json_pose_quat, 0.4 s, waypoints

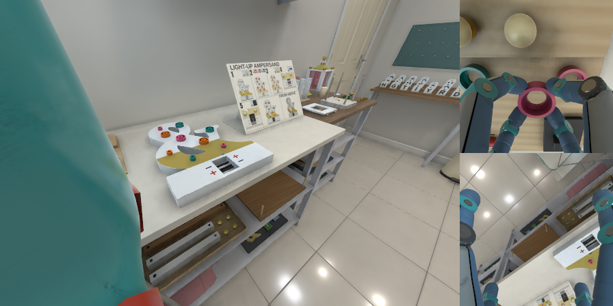R 350 47 383, 0 0 -100, 0 100 0, 126, tips 0 -73 123, 72 0 123, 0 72 123, -72 0 123. L 28 688 55, 0 1 -100, 73 68 0, 31, tips 0 22 122, 21 0 122, 0 -22 122, -23 0 122. Base. Head 52 34. Camera 130 69 318, 51 65 -57, 78 -62 0
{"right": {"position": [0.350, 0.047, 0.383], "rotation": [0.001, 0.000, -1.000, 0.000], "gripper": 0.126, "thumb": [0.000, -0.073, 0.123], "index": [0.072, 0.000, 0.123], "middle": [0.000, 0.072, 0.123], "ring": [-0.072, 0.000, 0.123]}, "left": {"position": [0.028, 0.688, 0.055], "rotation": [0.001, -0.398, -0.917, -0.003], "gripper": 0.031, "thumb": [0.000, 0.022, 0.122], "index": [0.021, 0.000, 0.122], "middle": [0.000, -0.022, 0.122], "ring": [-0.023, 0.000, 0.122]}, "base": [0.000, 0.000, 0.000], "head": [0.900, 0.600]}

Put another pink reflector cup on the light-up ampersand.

{"left": {"position": [0.104, 0.694, 0.100], "rotation": [0.001, -0.398, -0.917, -0.002], "gripper": 0.016, "thumb": [0.000, 0.015, 0.119], "index": [0.009, 0.000, 0.117], "middle": [0.000, -0.010, 0.117], "ring": [-0.011, 0.000, 0.118]}, "head": [0.898, 0.597]}
